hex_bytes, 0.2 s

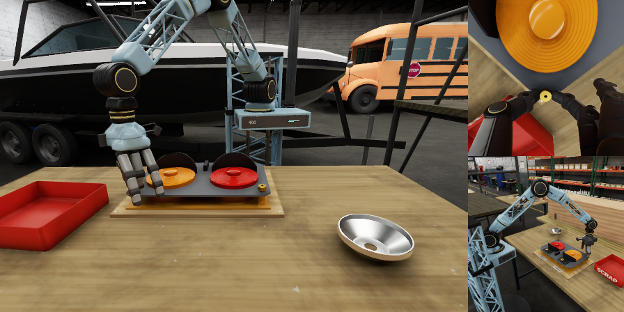R -288 275 601, 0 100 0, 69 0 -72, 18, tips 0 -22 175, 30 97 175, 0 19 177, -30 94 176. Base. Camera 341, 0 31 95, 100 1 0

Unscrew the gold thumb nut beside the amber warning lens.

7F78037FD7FF8043ABFAE8008008008007ED804800800800800800800800800800
